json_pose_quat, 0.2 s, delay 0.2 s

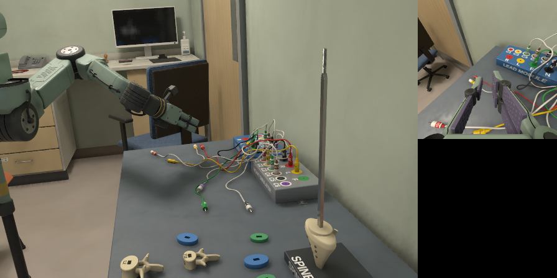R 721 165 885, 65 54 -53, 59 -80 -9, 19. Base. Camera 608 -1082 1221, 13 94 -30, 99 -16 -6
{"arm": {"position": [0.721, 0.165, 0.885], "rotation": [0.188, -0.837, -0.253, -0.447], "gripper": 0.019}, "base": [0.000, 0.000, 0.000]}

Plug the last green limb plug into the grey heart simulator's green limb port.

{"arm": {"position": [0.691, 0.156, 0.866], "rotation": [0.155, -0.910, -0.195, -0.332]}}
